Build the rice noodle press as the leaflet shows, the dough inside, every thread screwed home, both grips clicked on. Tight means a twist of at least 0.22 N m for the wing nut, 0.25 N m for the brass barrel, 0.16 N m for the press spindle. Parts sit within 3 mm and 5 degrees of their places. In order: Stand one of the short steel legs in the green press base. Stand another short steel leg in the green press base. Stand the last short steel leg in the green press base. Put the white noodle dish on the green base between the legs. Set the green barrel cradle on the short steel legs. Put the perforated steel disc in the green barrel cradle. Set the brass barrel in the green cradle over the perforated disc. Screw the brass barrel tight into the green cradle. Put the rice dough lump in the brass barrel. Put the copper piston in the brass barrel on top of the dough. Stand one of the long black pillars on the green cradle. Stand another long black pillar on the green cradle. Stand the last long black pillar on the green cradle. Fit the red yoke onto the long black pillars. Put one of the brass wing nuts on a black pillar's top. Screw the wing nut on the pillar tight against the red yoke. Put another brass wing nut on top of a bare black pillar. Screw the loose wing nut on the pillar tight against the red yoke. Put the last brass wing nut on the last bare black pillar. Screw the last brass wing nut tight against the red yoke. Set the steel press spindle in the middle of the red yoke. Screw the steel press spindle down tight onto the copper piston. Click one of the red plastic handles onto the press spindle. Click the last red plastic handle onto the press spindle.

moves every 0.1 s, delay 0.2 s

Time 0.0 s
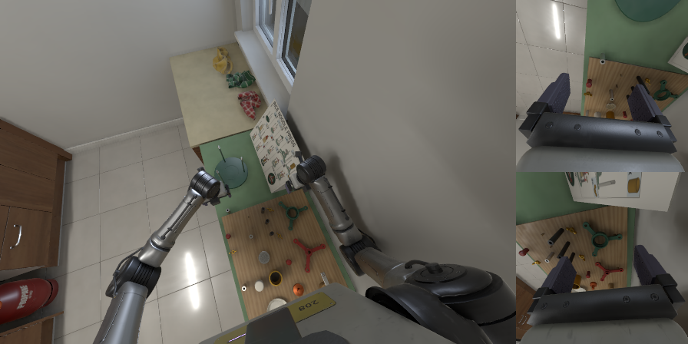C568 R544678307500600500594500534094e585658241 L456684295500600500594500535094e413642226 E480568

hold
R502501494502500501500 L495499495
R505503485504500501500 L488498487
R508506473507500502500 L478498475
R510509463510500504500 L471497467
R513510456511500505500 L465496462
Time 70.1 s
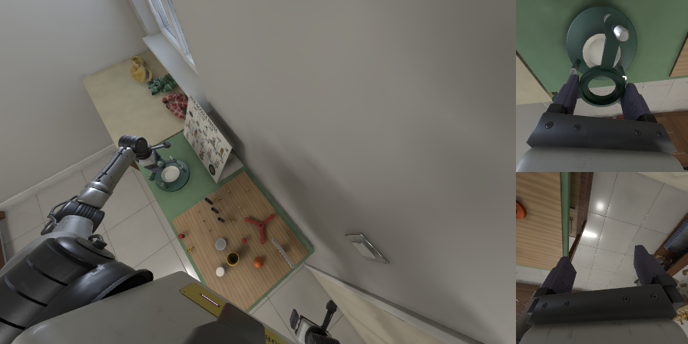C568 R547692184500600500589500455094e531621107 L377700341500600500533500406068e372628263 E527568

L500531501
L500527500
L500520500
L499514500
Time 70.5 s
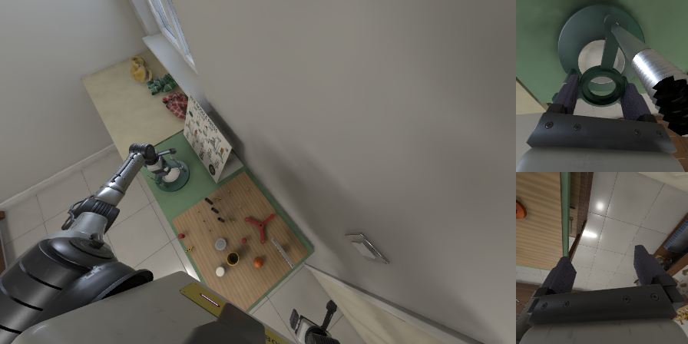C568 R547692184500600500589500455094e531621107 L377714341500600500533500406068e379633266 E527568

L500509501
L500503501
hold
hold
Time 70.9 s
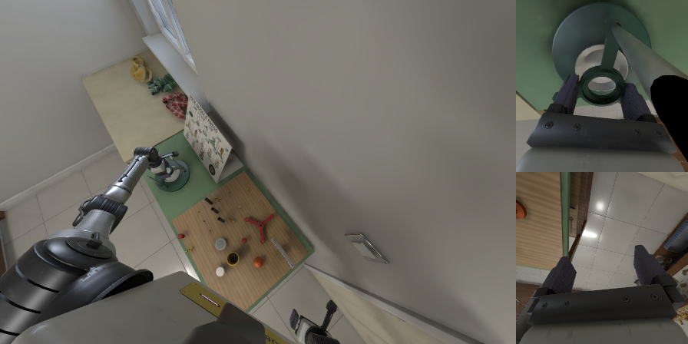C568 R547692184500600500589500455094e531621107 L377720341500600500533500406068e383636269 E527568

L500501500499500500511
hold
hold
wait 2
L500500500
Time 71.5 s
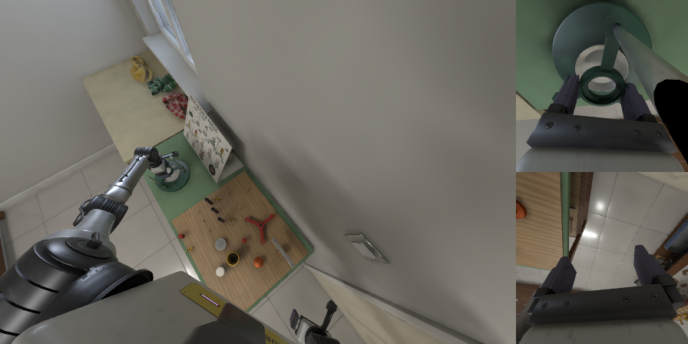C568 R547692184500600500589500455094e531621107 L377720341500600500533500406068e384636269 E527568

hold
hold
L500489499
L500476500
L499461500
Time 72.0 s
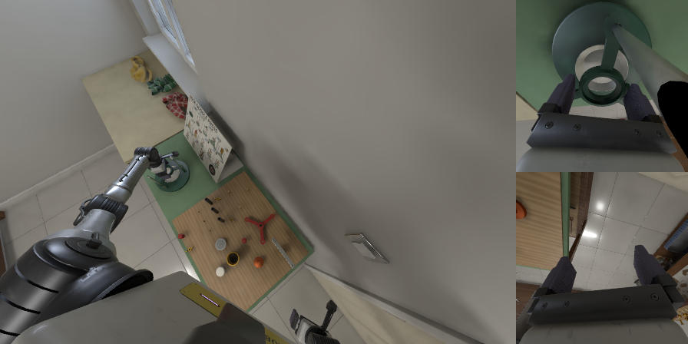C568 R547692184500600500589500455094e531621107 L377720341500600500533500406079e384636269 E527568

L499452500e477485486
L499447500
L502447498
L510454489
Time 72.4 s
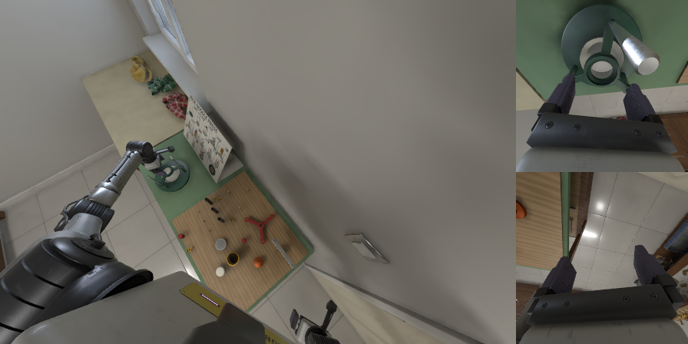C568 R547692184500600500589500455094e531621107 L377705341500600500533500406079e375631264 E527568

L519466477500500499495
L528484466
L534498460500501500500e498507467
L536506457e503511467
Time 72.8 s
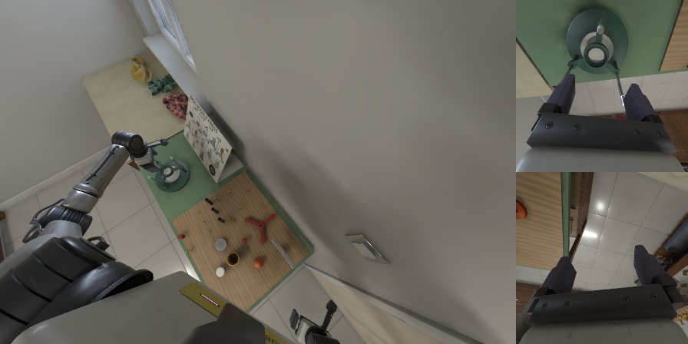C568 R547692184500600500589500455094e531621107 L381685336500600500533500406079e367624257 E527568

L537510457e505511468
L535513458e506511470
L535514458e508511471
L535515458499501499500e510511472
